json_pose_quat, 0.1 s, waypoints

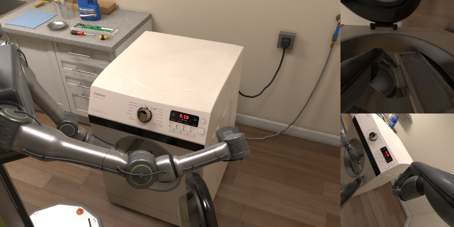R 831 -352 997, 29 20 -94, 13 96 25, 0, tips 18 49 147, 25 62 149, 5 60 148, -15 62 145, -33 64 130. L 657 159 509, 56 54 -63, -71 70 -3, 50, tips 17 -8 148, 17 -99 149, 8 -53 75, -12 -51 67, -26 -50 61. Camera 283 -1181 1967, 27 73 -62, 93 -37 -3
{"right": {"position": [0.831, -0.352, 0.997], "rotation": [0.138, 0.085, 0.980, 0.115], "gripper": 0.000, "thumb": [0.018, 0.049, 0.147], "index": [0.025, 0.062, 0.149], "middle": [0.005, 0.060, 0.148], "ring": [-0.015, 0.062, 0.145], "little": [-0.033, 0.064, 0.130]}, "left": {"position": [0.657, 0.159, 0.509], "rotation": [0.402, -0.353, 0.831, 0.152], "gripper": 0.050, "thumb": [0.017, -0.008, 0.148], "index": [0.017, -0.099, 0.149], "middle": [0.008, -0.053, 0.075], "ring": [-0.012, -0.051, 0.067], "little": [-0.026, -0.050, 0.061]}}

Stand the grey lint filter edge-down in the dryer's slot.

{"right": {"position": [0.830, -0.352, 0.956], "thumb": [0.018, 0.052, 0.146], "index": [0.025, 0.059, 0.148], "middle": [0.005, 0.059, 0.148]}, "left": {"position": [0.657, 0.159, 0.469], "gripper": 0.036, "thumb": [0.018, -0.040, 0.144], "index": [0.020, -0.068, 0.144], "little": [-0.025, -0.049, 0.061]}}
